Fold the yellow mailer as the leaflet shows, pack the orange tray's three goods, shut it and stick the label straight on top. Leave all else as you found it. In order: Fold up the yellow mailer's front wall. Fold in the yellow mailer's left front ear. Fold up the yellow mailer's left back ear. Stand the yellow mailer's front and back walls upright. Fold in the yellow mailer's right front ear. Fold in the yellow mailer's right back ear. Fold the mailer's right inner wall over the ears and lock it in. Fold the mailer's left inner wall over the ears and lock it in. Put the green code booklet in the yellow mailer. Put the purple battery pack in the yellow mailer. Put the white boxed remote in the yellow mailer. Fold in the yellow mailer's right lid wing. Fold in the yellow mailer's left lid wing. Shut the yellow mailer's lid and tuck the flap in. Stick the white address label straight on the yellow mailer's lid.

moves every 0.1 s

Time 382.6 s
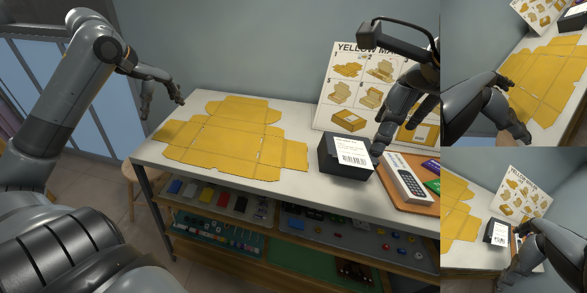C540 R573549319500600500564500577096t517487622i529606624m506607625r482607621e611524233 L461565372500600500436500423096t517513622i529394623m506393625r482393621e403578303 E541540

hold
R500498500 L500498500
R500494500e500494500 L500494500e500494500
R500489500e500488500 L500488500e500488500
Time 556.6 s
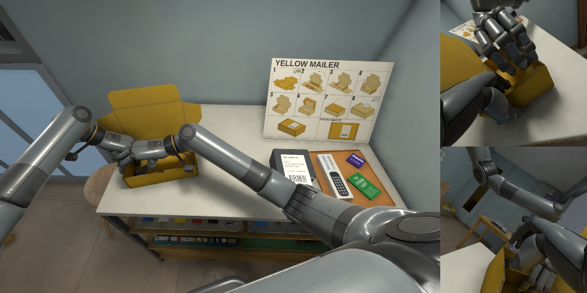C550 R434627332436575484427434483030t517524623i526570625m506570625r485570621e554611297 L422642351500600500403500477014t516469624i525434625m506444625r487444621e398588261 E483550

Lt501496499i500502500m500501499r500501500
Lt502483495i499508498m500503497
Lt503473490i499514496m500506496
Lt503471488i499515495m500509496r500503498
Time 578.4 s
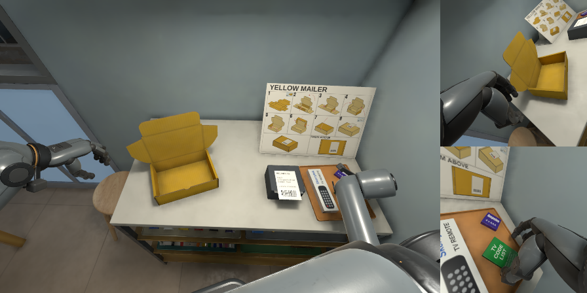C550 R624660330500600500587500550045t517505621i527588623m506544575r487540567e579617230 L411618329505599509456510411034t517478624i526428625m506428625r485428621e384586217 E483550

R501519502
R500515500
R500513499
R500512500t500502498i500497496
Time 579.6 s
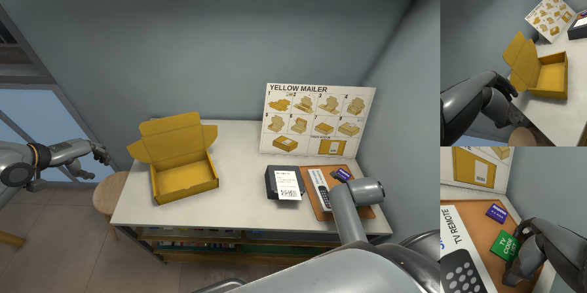C550 R624670330500600501587500550034t517512611i527581612m506544575r487540567e577618232 L411618329505599509456510411034t517478624i526428625m506428625r485428621e384586217 E483550

R500499500t501506501m500500497r500500497
R500495500t501507499i500492498m500500497r500500497
R501490500m500500497r500500497
R500485500m500500497r500500497e506497498
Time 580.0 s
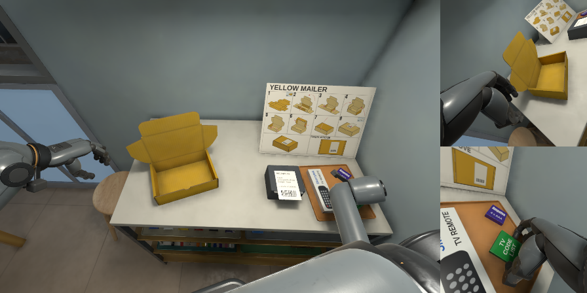C550 R624668330500600500587500550033t517512612i527579612m506544570r487540563e577618231 L411618329504599509456510411034t517478624i526428625m506428625r485428621e384586216 E483550

R500479500
R500475500m500500497r500500497
R501477500
R501482500
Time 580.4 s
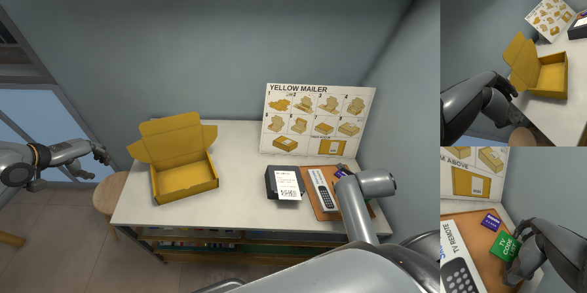C550 R624658330500600500587500550033t517512611i527579612m506544567r487540559e580617231 L411618329505599509456510411034t517478624i526428625m506428625r485428621e384586217 E483550

R500490500m500500497r500501498
hold
hold
Rm500501499r500501499
R499499500
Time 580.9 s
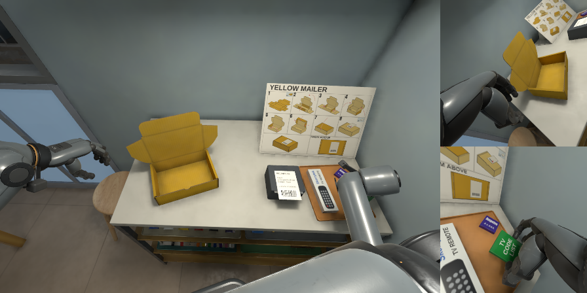C550 R624656330500600500587500550033t517512611i527579612m506544564r487542557e580617231 L411618329505599509456510411034t517478624i526428625m506428625r485428621e384586217 E483550

R495490501
R488480501
R476473503500497500500
R464471504500494500500
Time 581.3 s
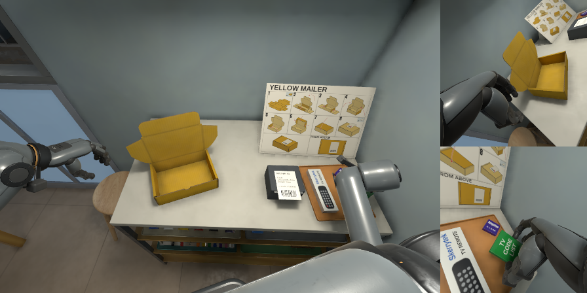C550 R618648331500600501586500552033t517512611i527579612m506545564r487542557e579617231 L411618329504599509456510411034t517478624i526428625m506428625r485428621e384586217 E483550

R455480505500491500500e497500498
R449491506499487500500e497500496
R448498506499485500500e496500496
R448501506500485501500e495501497
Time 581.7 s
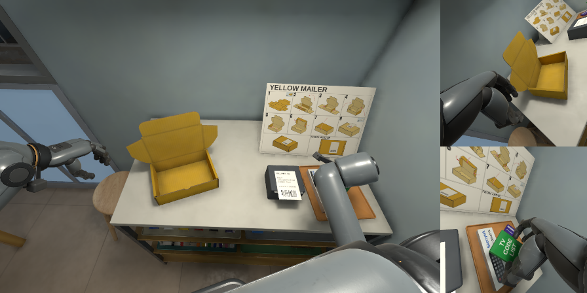C550 R597643333501600500575499566033t517512611i527579612m506545564r487542557e578617229 L411618329505599509456510411034t517478624i526428625m506428625r485428621e384586217 E483550

R447501507500485501500e496501499
R447501507500485500500e497502502
R446501507500484500500e497502505
R447501506500485501500e497503507
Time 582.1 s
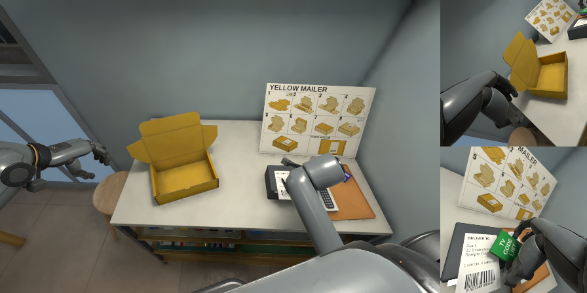C550 R573643336501600500558499582033t517512611i527579612m506545564r487542557e576618230 L411618329504599509456510411034t517478624i526428625m506428625r485428621e384586217 E483550

R447501506500485501500
R447501506500484501500
R447501506500484501500
R447500507500485501500
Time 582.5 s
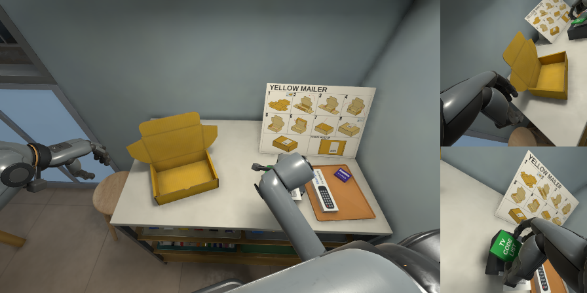C550 R550644338500600500537500593033t517512611i527579612m506545564r487542557e574620235 L411618329504599509456510411034t517478624i526428625m506428625r485428621e384586217 E483550

R447500507500485501500
R447500506500485500500e493505522
R447500506500484500500e492505524
R448500506500484501500e491504526
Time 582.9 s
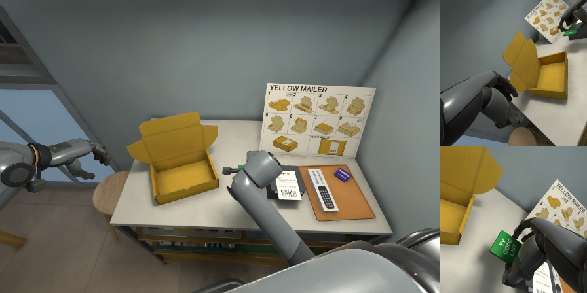C550 R526644341501600500514500599033t517512611i527579612m506545564r487542557e570622245 L411618329504599509456510411034t517478624i526428625m506428625r485428621e384586217 E483550

R447500506500484501500e493503529
R447499506500484501500e495501534
R448499506500485501500e491500533
R448500507500485501500
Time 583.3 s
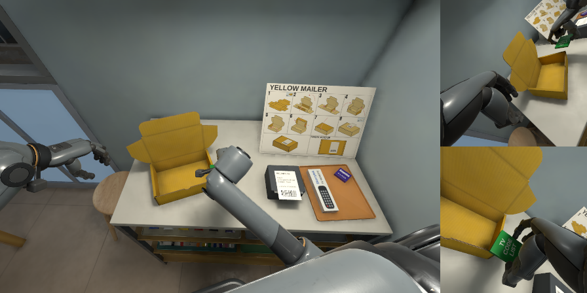C550 R503644343500600500490500600033t517512611i527579612m506545564r487542557e566623259 L411618329504599509456510411034t517478624i526428625m506428625r485428621e384586217 E483550

R447500507500484501500e485497534
R447499506500484501500e488494539
R447501506500485501500e484492537
R448503507500486501500e484489538
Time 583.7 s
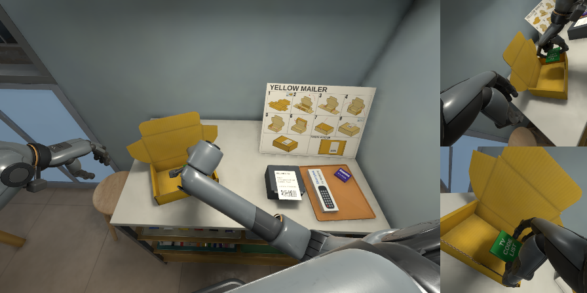C550 R479644346500600500467500594033t517512611i527579612m506545564r487542557e559621275 L411618329504599509456510411034t517478624i526428625m506428625r485428621e384586217 E483550

R452507506500487501500e483489532
R460513505500490501500e485489526
R474522503500494501500e494491518
R488532502500497501500e500497507
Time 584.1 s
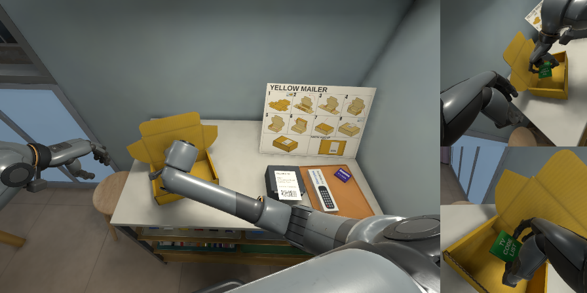C550 R462650348501600500453500588033t517512611i527579612m506545564r487542557e553616287 L411618329505599509456510411034t517478624i526428625m506428625r485428621e384586217 E483550

R497537501
R501536500
R501530500
R501523500
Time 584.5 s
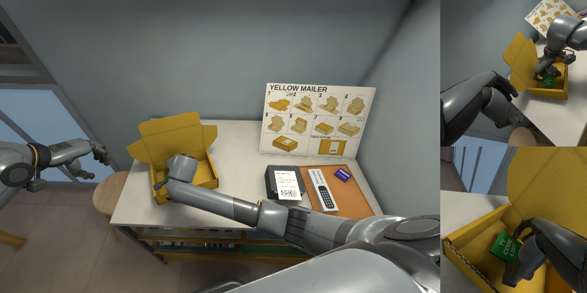C550 R460665348500600500452500588033t517512611i527579612m506545564r487542557e552617286 L411618329504599509456510411034t517478624i526428625m506428625r485428621e384586217 E483550

R501517500
R501513500t502507499r500501500
R500506500
hold
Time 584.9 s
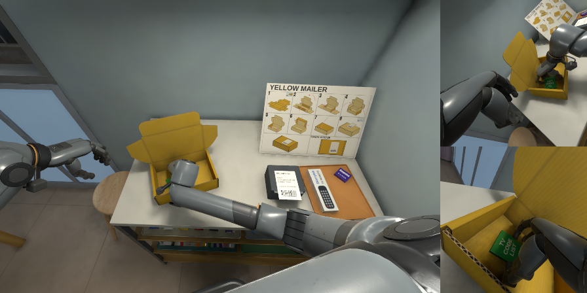C550 R460671348500600500452500588033t517512611i527579612m506545564r486543557e552617285 L411618329505599509456510411034t517478624i526428625m506428625r485428621e384586217 E483550

hold
R500501500t502505500i500495499
Rt501502500i500498500
Rt500500501i500500501
Rt500499502i500501502
Rt500499503i500502504
Rt500498503i500502504
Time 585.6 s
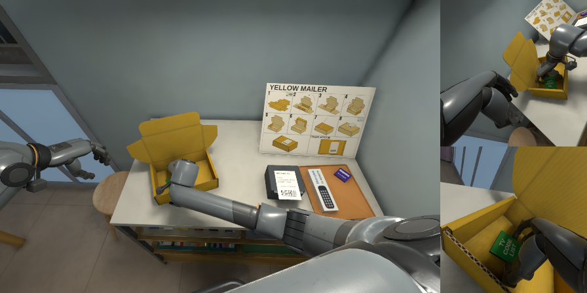C550 R460670349499600500452500588035t517511612i527581614m506545564r486543557e552617285 L411618329505599509456510411034t517478624i526428625m506428625r485428621e384586217 E483550

Rt500498503i500503504
Rt500498503
R501503500i500504502
R501496500t500497503i500504502
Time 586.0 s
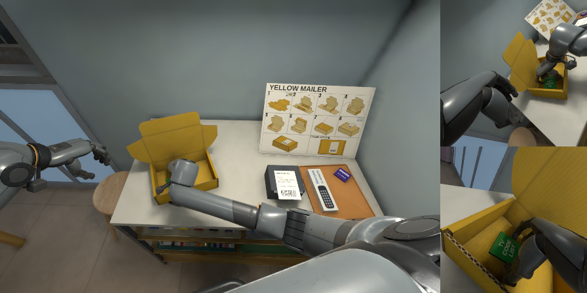C550 R460670349499600500452499588036t516511615i527581617m506545564r486543557e552617285 L411618329504599509456510411034t517478624i526428625m506428625r485428621e384586217 E483550

R501487500t500496502i500504501
R500473501t500498500i500501500m500499502r500499502
R500463500t501500499m500500506r500499505e503496507
R500455499i500499499m500499507r500499505e502495510
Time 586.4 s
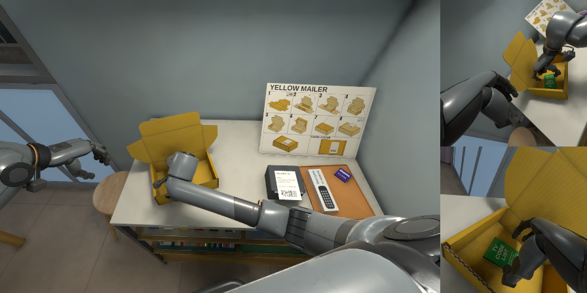C550 R460659348500600500452500588040t517508616i527584618m506544566r487542559e553617286 L411618329505599509456510411034t517478624i526428625m506428625r485428621e384586217 E483550

R502451500m500499507r500499505
R513455502500505500500m500500505r500499505
R526464503500510500500m500500504r500499504
R539480504499514499500r500499503
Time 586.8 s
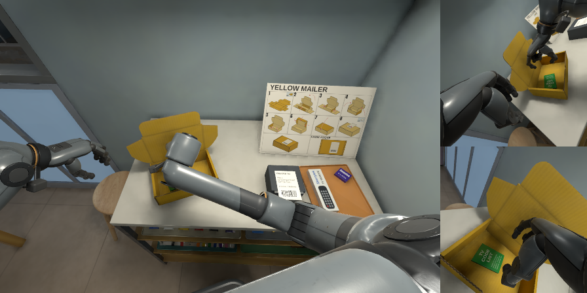C550 R467640349499600501459499591039t517508616i527584617m506544574r487541565e555616288 L411618329505599509456510411034t517478624i526428625m506428625r485428621e384586217 E483550

R547493505499517499500
R550499506500518500500
R550500506500518500500e523503485
R551501506500518499500
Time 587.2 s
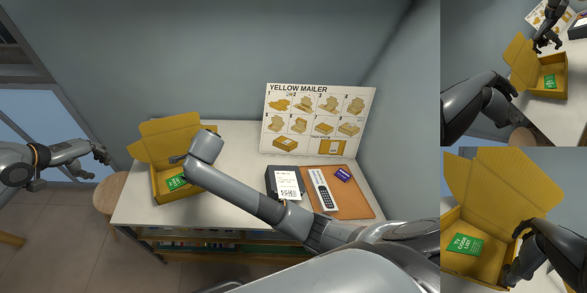C550 R487638352499600500484500599039t517508616i527584617m506543575r487540567e564618281 L411618329505599509456510411034t517478624i526428625m506428625r485428621e384586217 E483550

R551501506500518499500
R550500506500518499500
R550500506500519499500
R550500506500519500500
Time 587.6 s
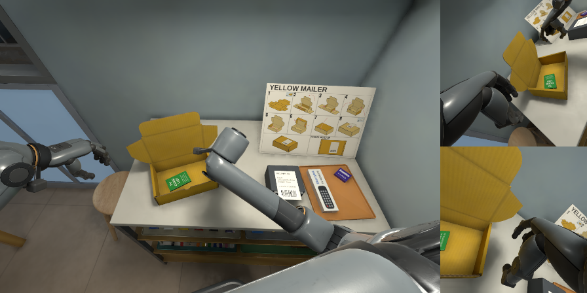C550 R510638354499600501512500599039t517508616i527584617m506543575r487540567e572619274 L411618329505599509456510411034t517478624i526428625m506428625r485428621e384586217 E483550

R549500506500518500500e515499489
R550500505499517499500
R552500505499517499500
R552500504500516500500
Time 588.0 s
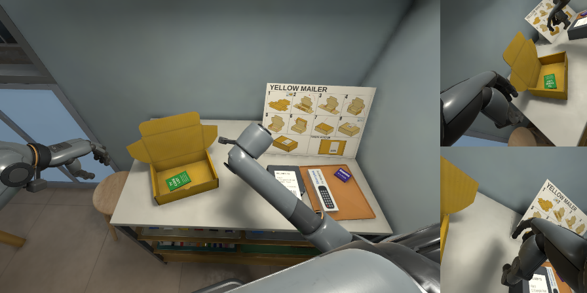C550 R532638357499600500538500593039t517508616i527584617m506543575r487540567e578619269 L411618329505599509456510411034t517478624i526428625m506428625r485428621e384586217 E483550

R552500502500515499500
R553500501500513499500e516496487
R552500501500511500500e517495487
R553500500500510500500e516495486
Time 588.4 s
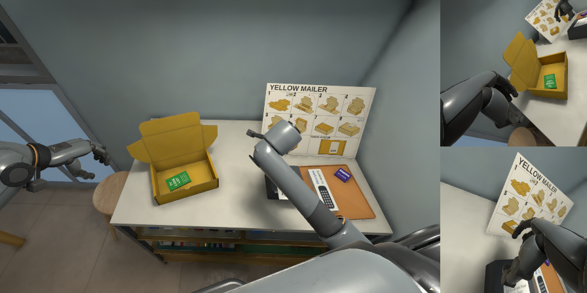C550 R555638358499600500556500583039t517508616i527584617m506543575r487540567e585617263 L411618329505599509456510411034t517478624i526428625m506428625r485428621e384586217 E483550

R553500498500509499500e514494485
R552500498500508499500e514494485
R553500497500508499500e514494486
R553500497500507500500e513494487
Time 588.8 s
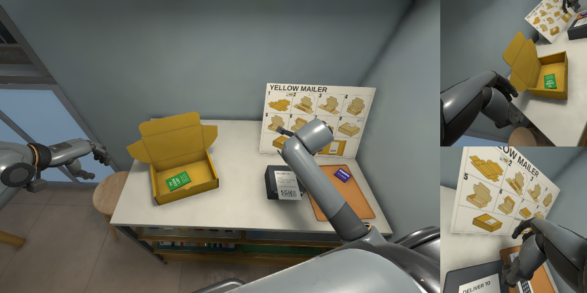C550 R579638357500600500566500575039t517508616i527584617m506543575r487540567e591615256 L411618329505599509456510411034t517478624i526428625m506428625r485428621e384586217 E483550

R552500497500507500500e511494489
R552500497500507499500e510494491
R553501497500508499500e510494493
R552507497500507500500e509494493
